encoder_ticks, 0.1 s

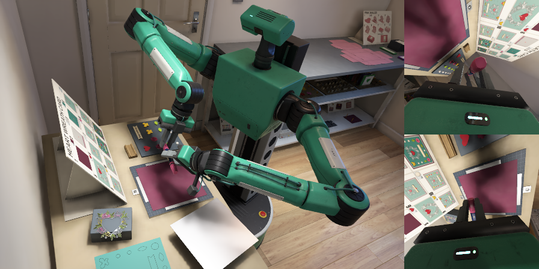R joints 122 16 -108 108 -84 77 -155, 542 -3 995, 35 -7 -93, -84 42 -34, 15. L joints 86 50 -84 111 120 -38 84, 571 55 992, 12 -87 -48, 56 -33 76, 38. Torso joints 525. Base. Camera 1056 575 1666, -61 -50 -62, -71 69 14
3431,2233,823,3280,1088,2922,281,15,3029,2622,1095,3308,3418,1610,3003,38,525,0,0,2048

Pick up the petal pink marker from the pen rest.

3431,2234,823,3281,1087,2922,282,0,3028,2618,1090,3304,3416,1616,2999,38,526,0,0,2048
